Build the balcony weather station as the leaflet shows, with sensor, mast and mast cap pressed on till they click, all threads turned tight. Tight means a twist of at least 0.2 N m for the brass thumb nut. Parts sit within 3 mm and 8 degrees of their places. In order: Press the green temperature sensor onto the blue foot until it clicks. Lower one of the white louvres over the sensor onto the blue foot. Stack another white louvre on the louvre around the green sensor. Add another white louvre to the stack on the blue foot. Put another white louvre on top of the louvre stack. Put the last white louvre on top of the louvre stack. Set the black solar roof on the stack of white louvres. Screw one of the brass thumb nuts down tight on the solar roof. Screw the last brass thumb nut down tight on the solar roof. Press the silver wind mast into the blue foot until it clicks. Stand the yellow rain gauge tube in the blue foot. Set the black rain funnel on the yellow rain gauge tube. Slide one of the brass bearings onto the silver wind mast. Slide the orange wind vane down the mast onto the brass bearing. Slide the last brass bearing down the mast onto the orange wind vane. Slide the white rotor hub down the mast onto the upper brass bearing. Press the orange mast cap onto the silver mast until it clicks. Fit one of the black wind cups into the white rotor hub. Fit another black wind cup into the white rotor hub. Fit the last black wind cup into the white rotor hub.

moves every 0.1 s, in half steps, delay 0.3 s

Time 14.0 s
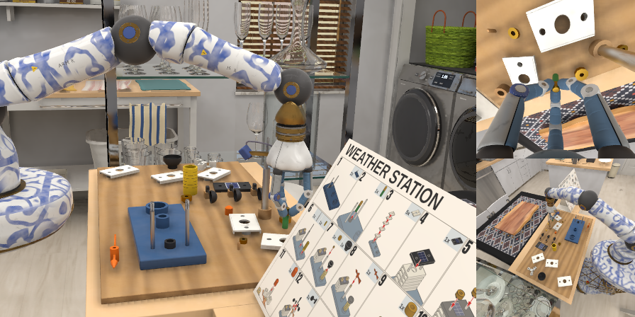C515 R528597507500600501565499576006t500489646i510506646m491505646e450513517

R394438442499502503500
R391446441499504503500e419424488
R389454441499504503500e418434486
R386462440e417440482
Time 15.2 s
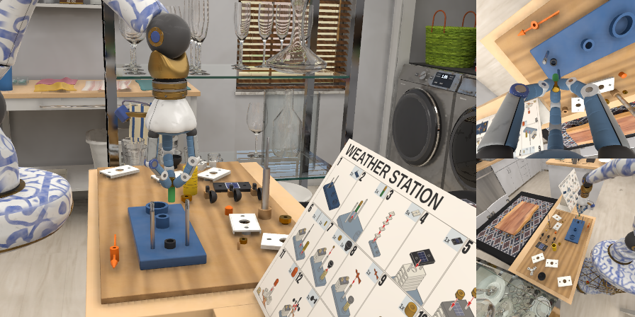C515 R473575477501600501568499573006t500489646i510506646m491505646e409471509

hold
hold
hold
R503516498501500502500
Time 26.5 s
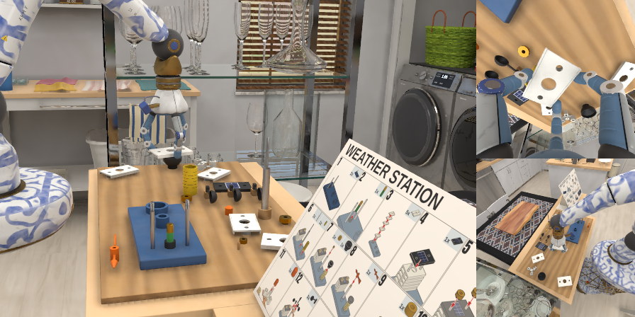C515 R461581564500600501450499587067t500452646i531521646m469522646e404473530

R517470362496512501500
R518474361496512501500m504490498
R518480361498510501500
R518486361498510501500
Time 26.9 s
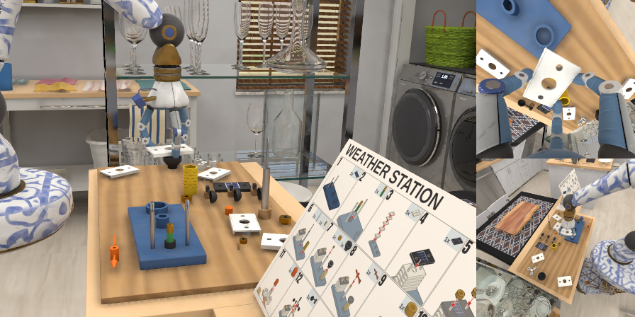C515 R464573535500600502458498591065t500452647i530521646m469522646e397468517

R517490359497512499500
R517498362497512499500e529506485
R517506369497512499500i499494499m503490498
R513522399497508499500
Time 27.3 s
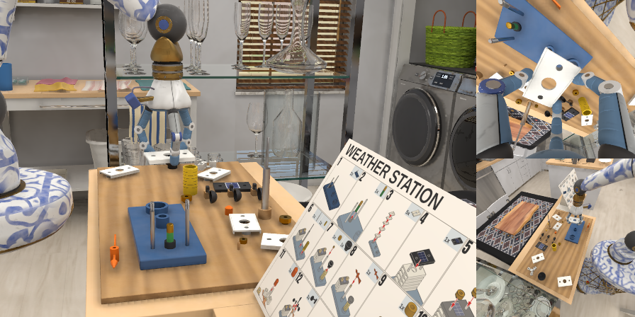C515 R468569506500600501465499594065t500452647i530520646m469521646e396467510

R508532431497506499500
R505530465
R502522489i496495498m506494498
R500514500
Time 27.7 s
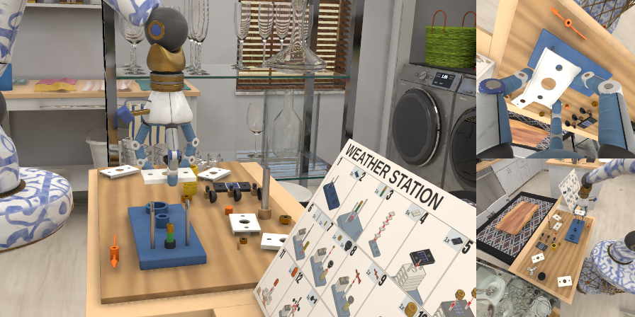C515 R471572481500600501472499596065t500452647i530520646m468521646e404469507

hold
hold
R498500501
hold
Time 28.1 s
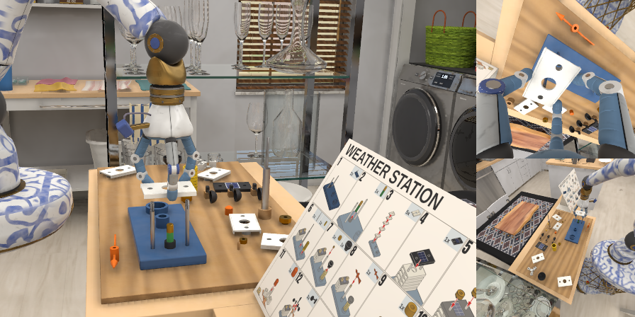C515 R472576478500600500473500596065t500452647i530521645m469522645e408471506

R500500500t500512498i496493499m504493499
hold
R502506503
R505512507498502501500
R503514505
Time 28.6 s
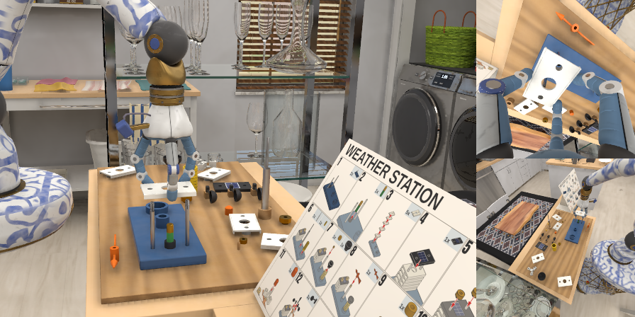C515 R472577479500600500473500596065t500452647i530521645m469522645e408471506

R503514501
R500512500
R500508500
R500504500m504492498
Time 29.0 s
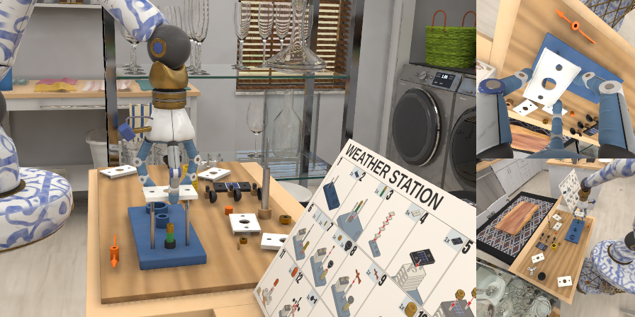C515 R473579479499600499474501596065t500452647i530521646m469522646e409471506

R499502498
hold
R500500500
hold
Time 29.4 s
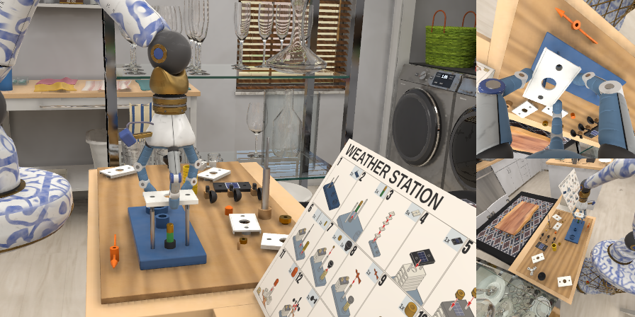C515 R473581479500600499474501597065t500452647i530521646m469522646e410472506

hold
R500510500
R500522500
R500522500
R500514500
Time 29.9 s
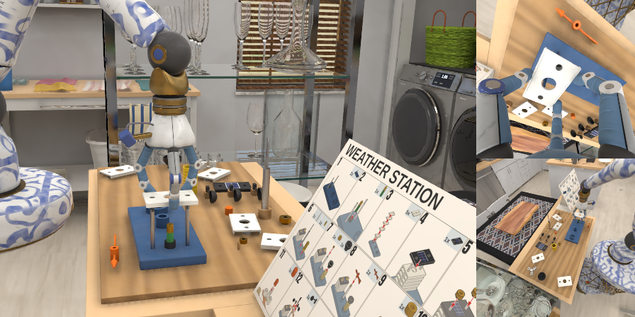C515 R473581479500600499474501597065t500452647i530521646m469522645e410472506

R500506500i497492499m503491499
hold
hold
R500500500
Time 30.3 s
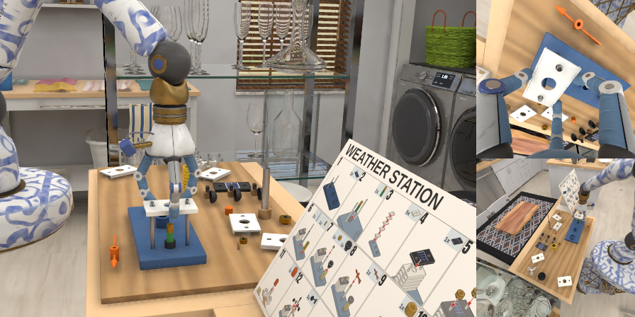C515 R473585479499600499474501597065t500452647i530521646m469522645e413473506

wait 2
R500518500
R500536500501500502500
R500548500
R500550500
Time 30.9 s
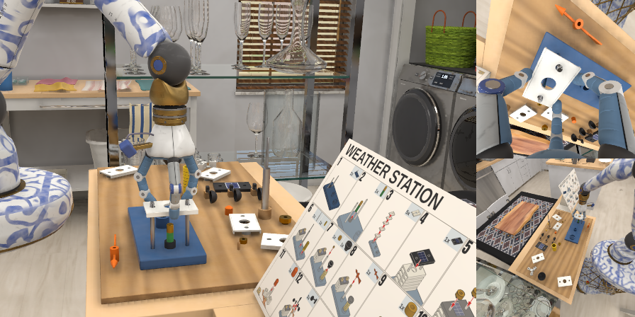C515 R473586479500600499474501597066t500452647i530521646m469521646e413473506

R500548500
R500546500
R500534500
R500518500
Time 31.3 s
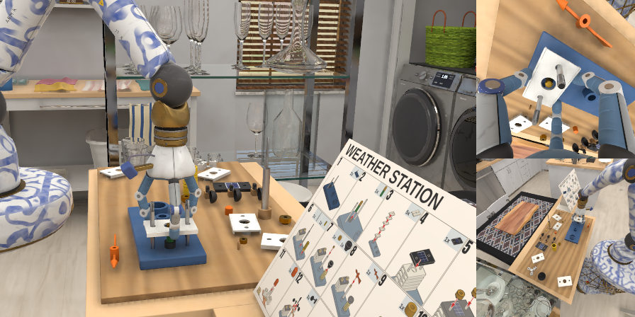C515 R472596479498600500474500597066t500452647i530521646m469521646e419477505

R500508500
hold
hold
Rt500509499i497495499m503495499
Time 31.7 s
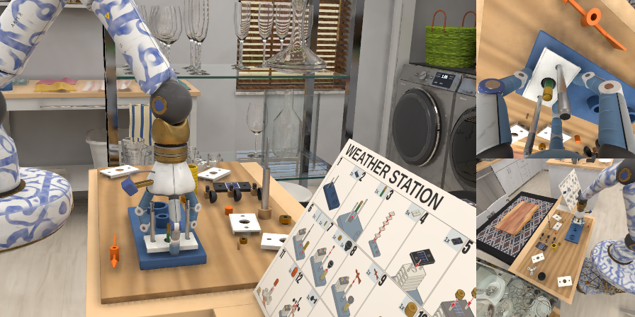C515 R472603479499600500474500597066t500452647i530521646m469521646e423479504

Rt500503500i499498500m501498500
Rt500499500i501500500m499500500
Rt500499500i501501500m499500500
Rt500498500i502501500m498501500
Rt500498500i503501500m497501500
Rt500495500i508503500m492503500
Ri514505500m486505501
Rt500498500i513504500m485504501
Rt500502500i507502501m486504501
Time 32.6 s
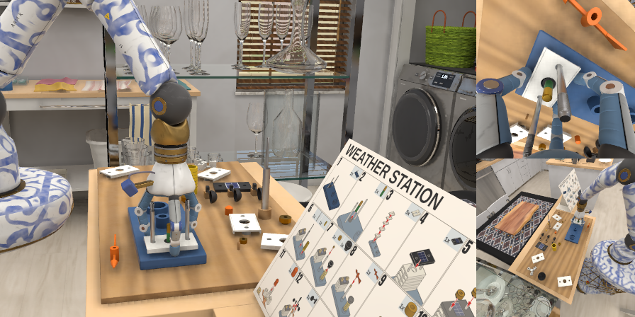C515 R472603479499600500474500597071t500448647i532522646m468523645e423480504

Rt500504500m489503501
Ri500499500m492502500
hold
hold
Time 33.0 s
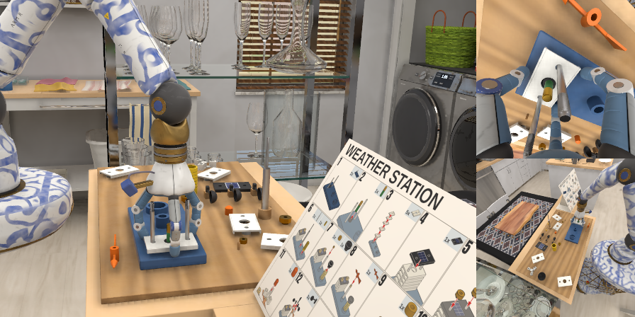C515 R472602479499600500474500597089t500446647i545526647m455526646e423479504

R500476500m497501500
R499452503e471480515
R492440517500498500500m504499500
R483442536500494500500t500496500i503502500m502500500
R469450568500490500500m502500500
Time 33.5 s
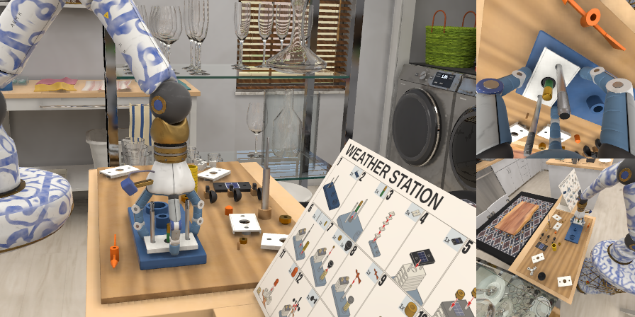C515 R472601479499600500474500597090t500449647i544525646m450527646e422479504

R459462599500488500500
R451474616501486502500
R449484620501484502500
R449492620501484502500
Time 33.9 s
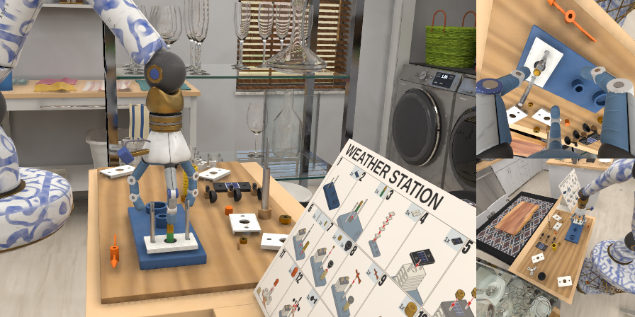C515 R469589488500600500470500595092t500446647i546526646m452527646e410472509

R449494623501486502500
R449498623501486502500
R447502621501484502500
R447504621503484501500
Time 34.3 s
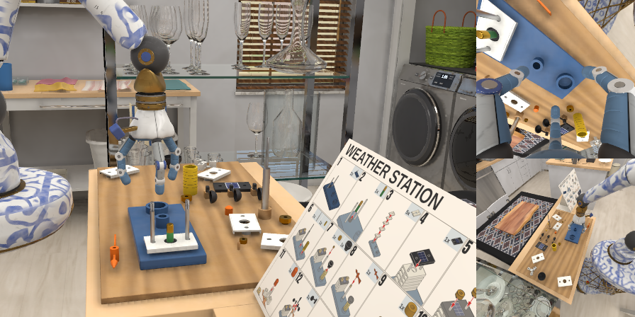C515 R458584513500600499460501591094t500445647i547527646m452527646e397467513

R449506623503484501500
R449508623504484502500
R449512623504484502500
R450514624503486501500
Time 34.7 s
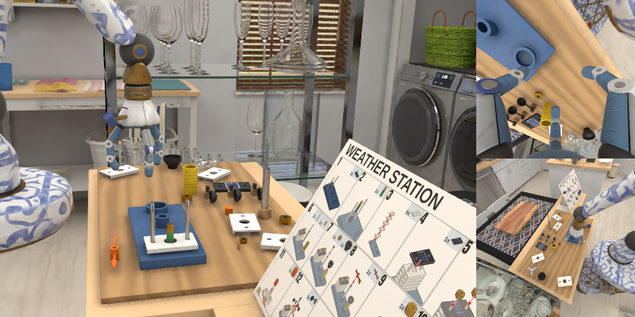C515 R447584539500600499450501586094t500445647i547527646m452527646e391466516

R449516623501486502500e508516560
R449520623503484501500
R449524620503484501500
R451532616503486501500
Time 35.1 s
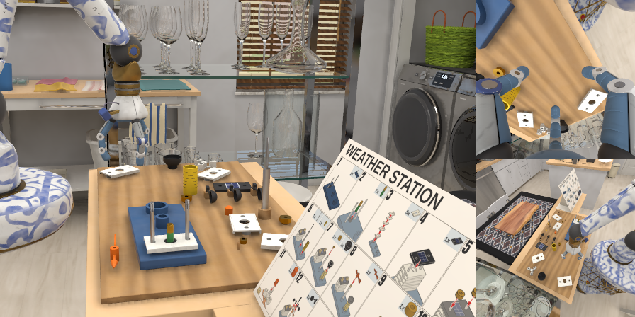C515 R435587565500600499440501580094t500445647i547527646m452527646e392467525

R456538606503488501500
R467542579503490501500
R481542550503494501500
R493534525
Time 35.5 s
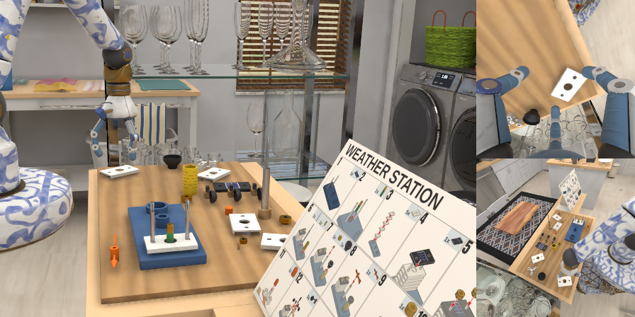C515 R424592590500600499432501573094t500445647i547527646m452527646e394473540

R498522508503498501500
R498510501
R500504500
R500502500
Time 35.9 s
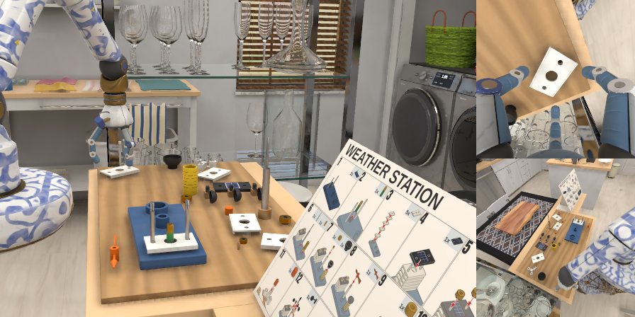C515 R419600602500600499428500570094t500445647i547527646m452527646e396479550

hold
hold
hold
R500514500498502501500t500501500i499499500m502500500
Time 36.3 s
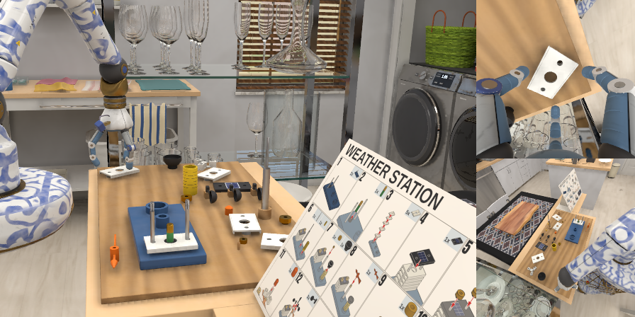C515 R419602602500600500428500569094t500445647i547527646m452527646e396479551

R499528498t500505500i494497500m506497500
R500528500t500502500i498499500m502499500
R500518500t500502500i497499500m503498500
Rt500501500i501500500m501500500
R500502500i500500501
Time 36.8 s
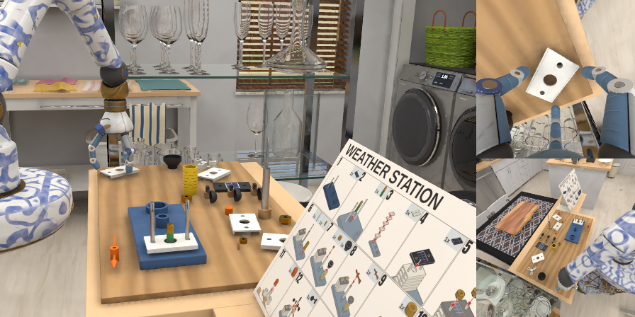C515 R419605602499600499428500570091t500446647i546526646m454527646e397481552

Rt500502500i497498500m502499500
Rt500507500i492496500m507496500
Rt500512500i490494500m510494500
Rt500512500i490494500m510494500
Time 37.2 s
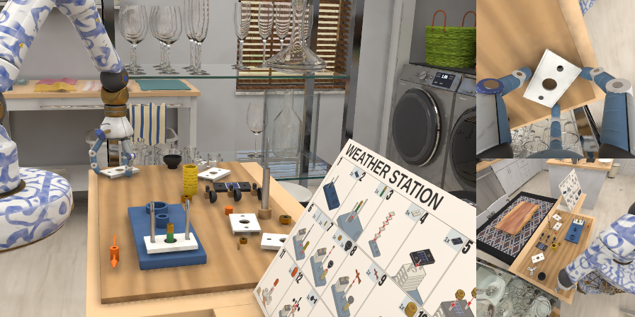C515 R419607602499600499428500570086t500449647i544526647m456526646e398482554

Rt500499500i502500500m510493500
Rm510493500
Rt500504499i498497499m501497499
Rt500510498i491495498m504496498
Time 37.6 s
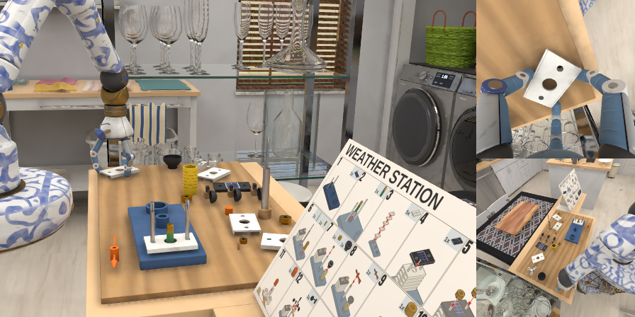C515 R419607602499600499428500570074t500454648i538524647m463524647e398482554

Rt500514498i487492498m507494498
Rm509492497
Ri494492498
Ri497492499m507491498
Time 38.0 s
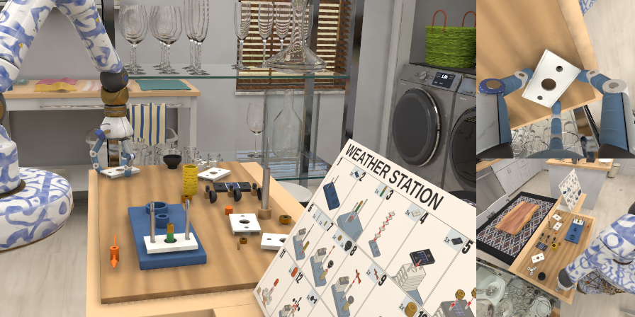C515 R419607602499600499428500570071t500453647i536523646m466522646e398482554

Rm506491498
hold
hold
R501482497m505490498
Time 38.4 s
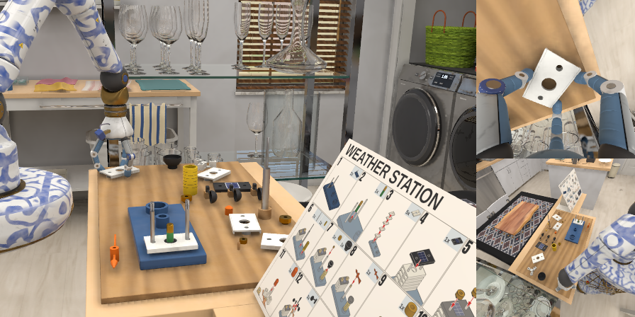C515 R419607602499600499428500570068t500453647i533522646m468522646e398482554

R503464491500502500500
R514450464500506500500
R528442435500508500500
R538442411500510500500
R544448394498512501500i497492499m504489498
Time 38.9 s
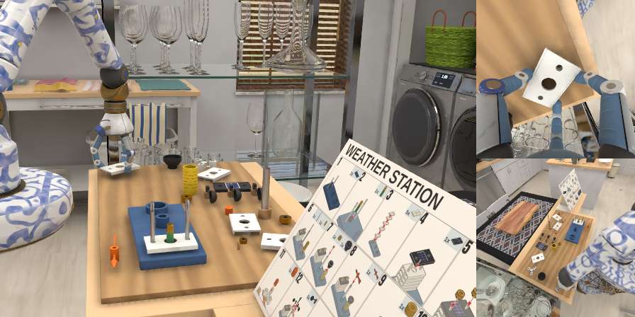C515 R419604601499600499429500570068t500453647i533522646m468522646e397480551

R547454385498514501500
R549458384498514501500
R549460384498514501500i492494498m507494498
R547464385497514502500
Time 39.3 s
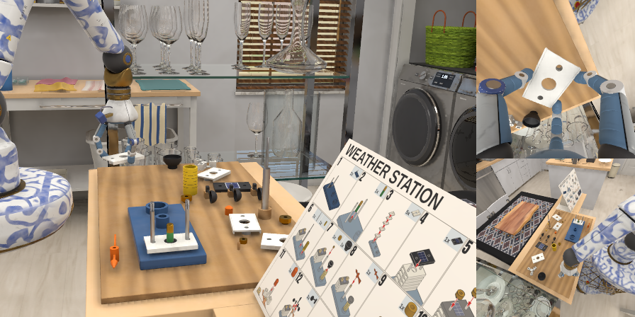C515 R427592584499600500434499575068t500452647i533521646m468521646e395471535

R549466384497516502500
R549468381497516499500i495493498m506492498
R551470380497514499500
R549472381497514499500i499493499m505490498
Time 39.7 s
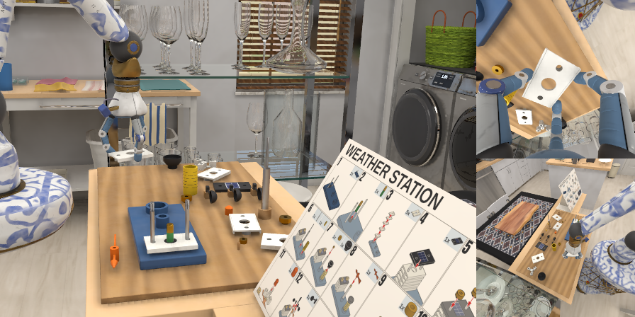C515 R437583560498600501442498581067t500453647i532522646m468522646e390466521

R552474382498516501500
R552476382497516499500
R551478380496514501500
R551480380496514501500m504489498
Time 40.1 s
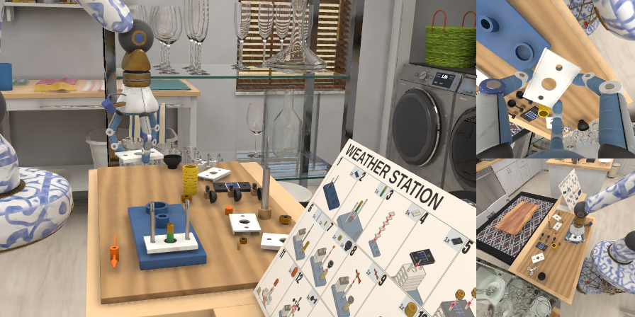C515 R448577535498600501451498587065t500453647i529521645m469522646e387465512

R551484380497514499500
R551488380497514499500e548512499
R549496384497514499500
R545504396497514499500
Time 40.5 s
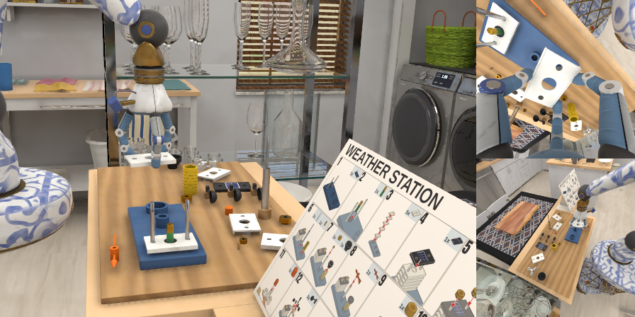C515 R459572509498600500461499592065t500453647i530520645m469522645e391465510

R532518422497510499500
R520528452499506498500i499494500m503489499
R510526479
R504518495
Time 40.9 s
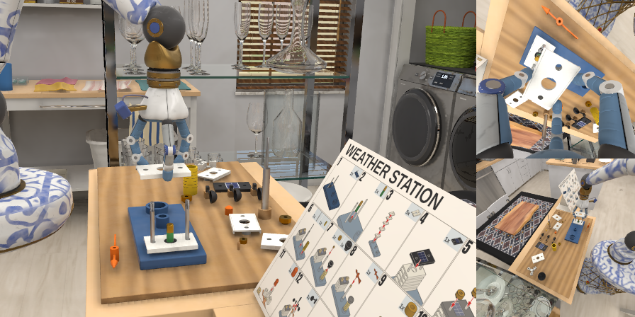C515 R469571485498600501470499596065t500452647i530520645m469521645e403469508

R500510500
R500506500
Ri500494499m503489498
hold
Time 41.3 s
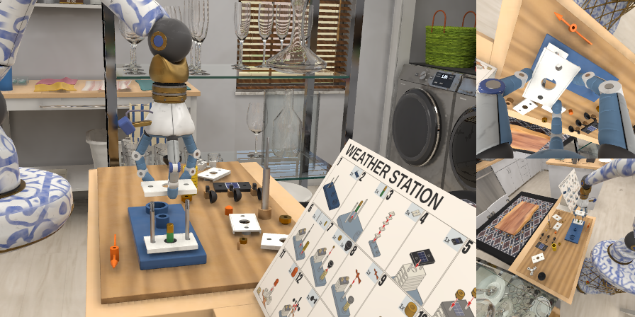C515 R472576479498600500473499596066t500452647i530521646m469521646e409471507

hold
R501508502497502499500
R502516503
R501518502i501494500
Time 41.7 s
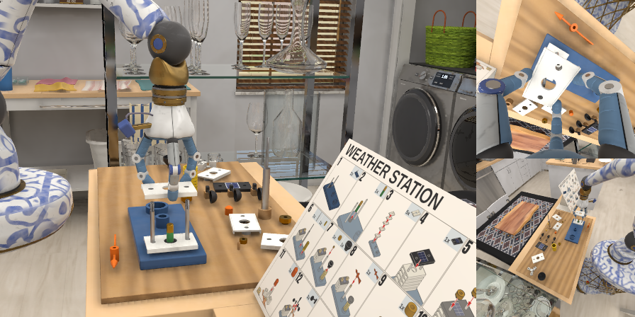C515 R472577479498600500473499596066t500452647i530521646m469521646e409471507

R502514499
R500508500
R500504500
R500502500
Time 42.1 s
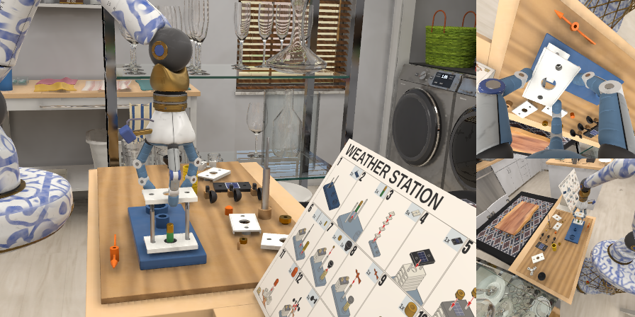C515 R472580479498600499474501597066t500452647i530521646m469521646e410472508

hold
hold
Ri502493500
R500502500
R500510500
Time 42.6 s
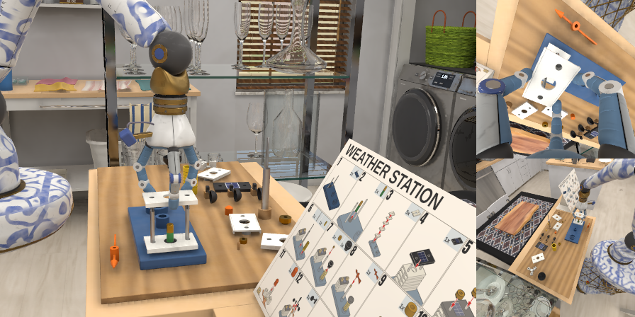C515 R472581479498600499474501597066t500452647i530521646m469521646e411472508

R498520501
R498520501
R500512500
R500506500
R500506500
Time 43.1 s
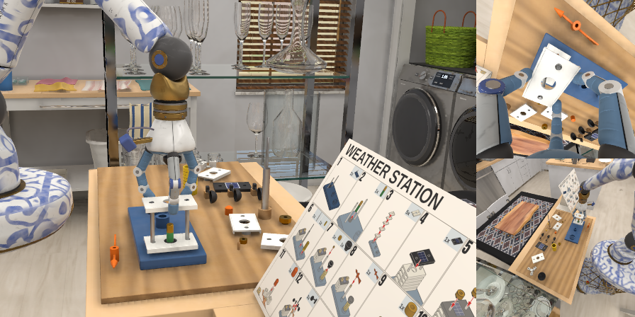C515 R472584479498600499474501597066t500452647i531520646m469521646e412473508

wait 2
R500498500
R500492500
R500490500
R500492500
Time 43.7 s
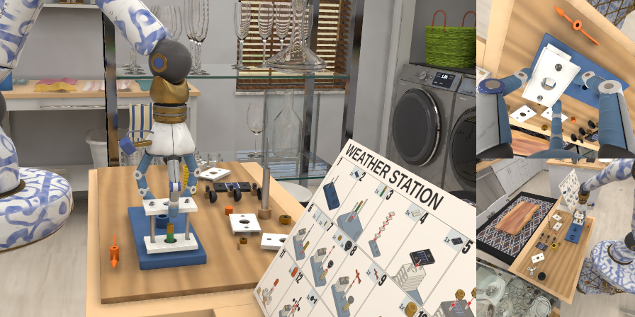C515 R472585479499600499474501597066t500452647i531520646m469521646e413473508

hold
hold
R501506502498500501500
R501512502499502503500
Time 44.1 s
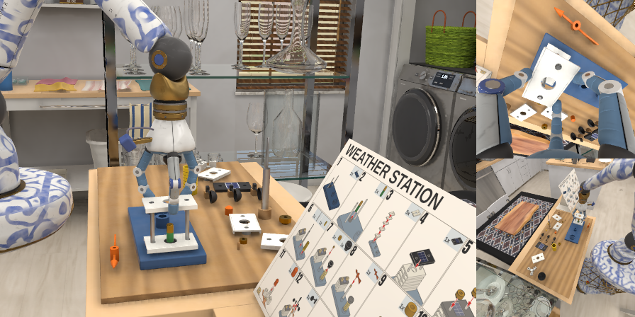C515 R472583479498600499474501597066t500451647i531520646m469521646e412473508

R503510501499502503500
hold
R500502500i502493499m503490498
hold
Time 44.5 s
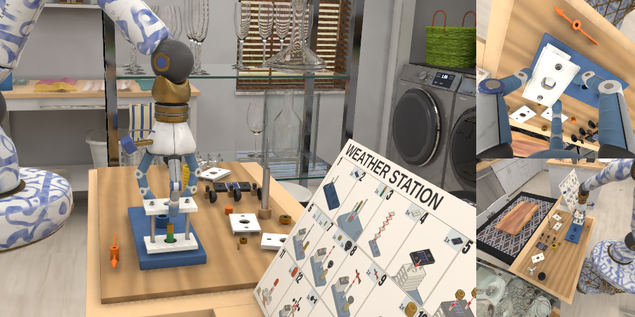C515 R472585480497600499475501597066t500451647i531520646m469521646e413474508

hold
hold
R498520501
R500542500
R502552499
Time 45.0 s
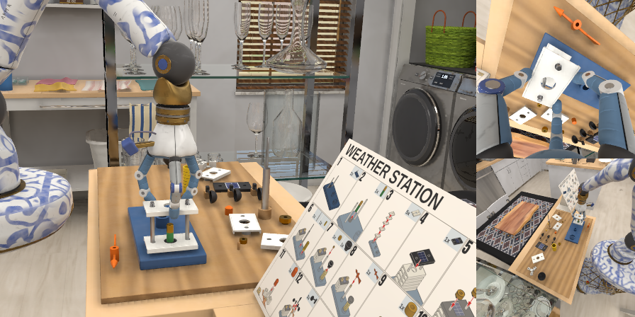C515 R473585480497600498475501597066t500451647i531520646m469521646e414474508

R500552500
R498542501
R500526500
R500512500
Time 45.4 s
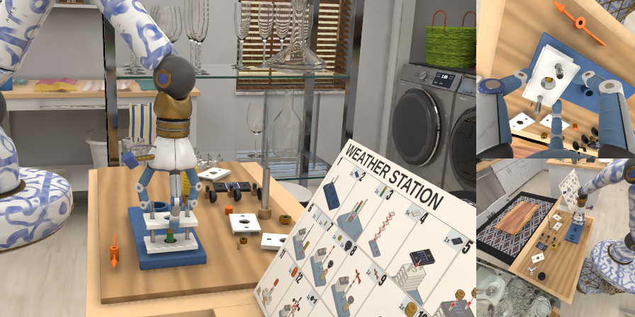C515 R473593480497600498475501597066t500451647i531520646m469521645e418476508

hold
hold
hold
Rt500507499i501497500m501495499
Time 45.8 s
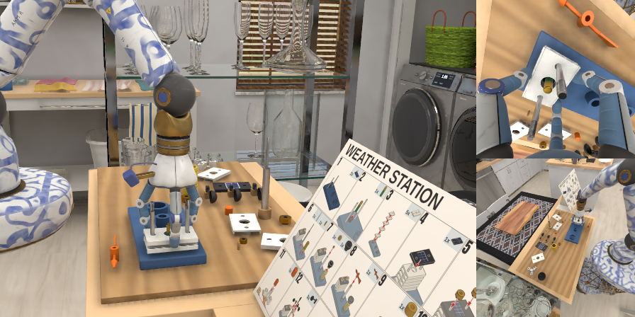C515 R473599480497600498475501597066t500451647i531519646m469521645e422479507

Rt500501500i499500500m501500500
Rt500499500i501501500m499500500
Rt500499500i502501500m498500500
Rt500498500i503501500m497500500
Rt500498500i504501500m497501500
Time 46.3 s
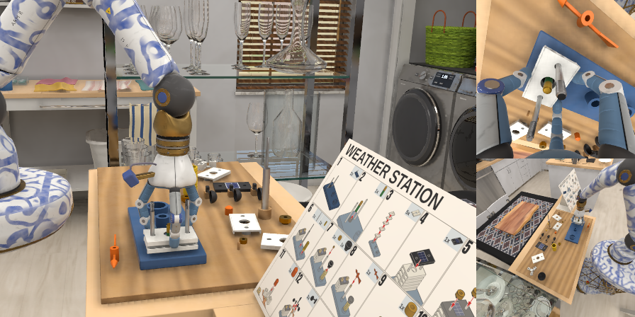C515 R472599480497600498475501597067t500450647i531520646m470522645e422479507

Rt500494500i510504501m488505501
Rt500496500i510504501m489504501
Rt500499500
Rt500503500m496500500
